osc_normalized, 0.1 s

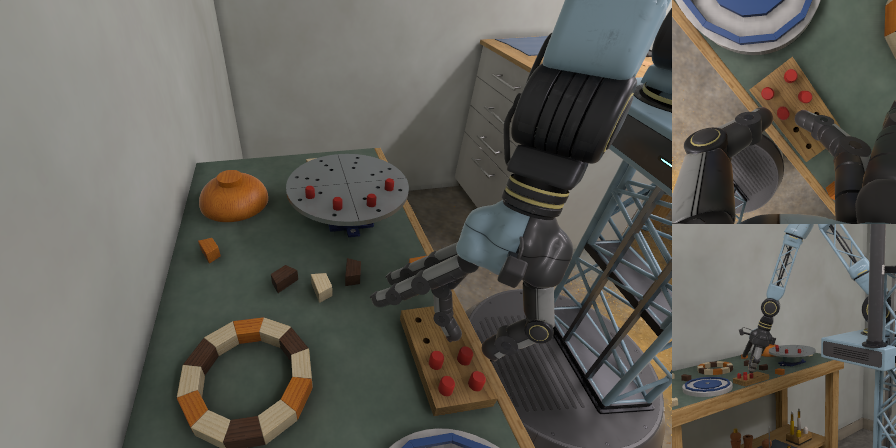R 506 322 77, 21 24 -95, 83 -56 5, 26, tips 0 -26 176, 30 122 160, 0 23 178, -30 124 157. Base. Camera 693 597 490, -4 -78 -63, -100 6 -1

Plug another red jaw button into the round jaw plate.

[0.001, -0.002, -0.001, 0.002, -0.003, 0.002, 0.66, 0.000, 0.000, 0.000, 0.000, 0.000, 0.000, 0.000, 0.000, 0.000, 0.000, 0.000, 0.000, 0.000, 0.000, 0.000]
